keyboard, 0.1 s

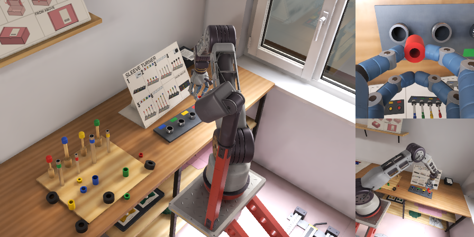R 183 1303 1696, 0 100 -1, -70 0 -72, 20, tips 18 -18 146, 18 19 146, -18 5 142, -18 -6 142. Base. Camera 1425, 4 65 76, 100 -6 0

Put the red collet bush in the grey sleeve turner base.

> x15
